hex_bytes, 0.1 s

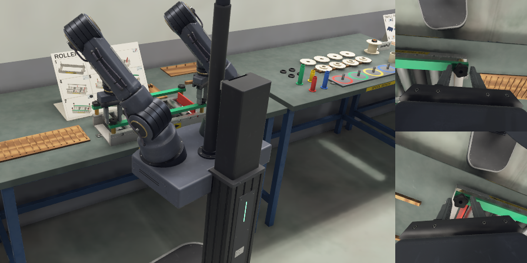R 73 862 1815, 0 100 0, -53 0 -85, 43. L -283 863 1586, 0 100 0, -85 0 -52, 42. Base. Camera 981, 3 49 87, 100 -6 0

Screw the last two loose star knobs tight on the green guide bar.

80080080080080080090F800800800800800800959800800800
